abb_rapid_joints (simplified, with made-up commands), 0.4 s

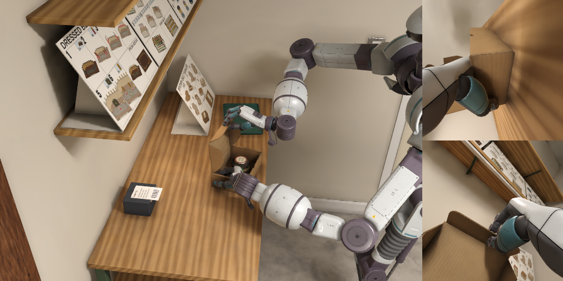R joints 84 41 -107 116 -22 -100 107, 721 -161 1091, 77 -29 -56, 53 -18 83, 0, tips 21 48 153, 31 66 154, 5 66 154. L joints 38 22 -39 84 -98 43 59, 754 -34 880, 77 -36 -52, 40 92 -4, 3, tips 21 -42 153, 29 -65 154, 6 -66 155. Torso joints 563. Base. Camera 699 1495 2149, 5 -82 -57, -100 -5 0
T_ROB_R: MoveAbsJ [83.9,41.1,-106.7,116.1,-21.6,-100.2,107.2], v10, fine, tool0;
T_ROB_R: g_MoveTo 0.0;
T_ROB_R: Set_thumb [21.3,48.3,152.7];
T_ROB_R: Set_index [30.6,65.6,153.6];
T_ROB_R: Set_middle [5.1,65.8,154.2];
T_ROB_L: MoveAbsJ [37.8,21.8,-38.5,83.8,-98.5,43.3,59.5], v10, fine, tool0;
T_ROB_L: g_MoveTo 3.3;
T_ROB_L: Set_thumb [20.5,-41.7,152.9];
T_ROB_L: Set_index [29.4,-65.3,153.9];
T_ROB_L: Set_middle [5.7,-65.5,154.8];
Set_torso [562.7];
Set_base [0.0,0.0,0.0];

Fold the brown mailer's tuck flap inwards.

T_ROB_R: MoveAbsJ [84.8,41.7,-105.4,117.7,-15.4,-99.0,106.4], v20, fine, tool0;
T_ROB_R: Set_thumb [21.2,47.2,152.8];
T_ROB_R: Set_index [30.5,66.8,153.7];
T_ROB_R: Set_middle [5.2,67.0,154.2];
T_ROB_L: MoveAbsJ [37.2,21.5,-38.0,83.1,-96.9,42.8,56.3], v20, fine, tool0;
T_ROB_L: g_MoveTo 0.0;
T_ROB_L: Set_thumb [23.7,-70.7,141.9];
T_ROB_L: Set_index [28.8,-48.5,146.1];
T_ROB_L: Set_middle [6.9,-54.5,149.6];
Set_base [-0.1,-0.1,0.0];
